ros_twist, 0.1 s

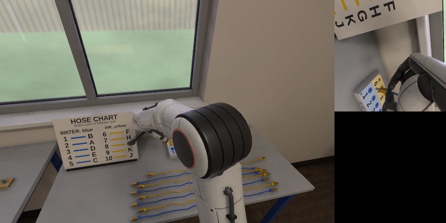R 660 37 161, -1 -60 -80, 97 18 -15, 0, tips 24 52 155, 26 79 158, 9 64 89, -15 61 79, -31 60 72. Base. Camera 29 141 774, 82 -15 -56, -18 -98 0

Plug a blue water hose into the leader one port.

twist: {linear: {x: 0.046, y: -0.087, z: 0.022}, angular: {x: -0.51, y: -0.39, z: 0.18}}
gripper: {position: 0.000}
thumb: {thumb_x: 0.000, thumb_y: 0.000, thumb_z: 0.000}
index: {index_x: 0.000, index_y: 0.000, index_z: 0.000}
middle: {middle_x: 0.000, middle_y: 0.000, middle_z: 0.000}
ring: {ring_x: 0.000, ring_y: 0.000, ring_z: 0.000}
little: {little_x: 0.000, little_y: 0.000, little_z: 0.000}
cmd_vel: {linear: {x: 0.000, y: 0.000}, angular: {z: 0.00}}
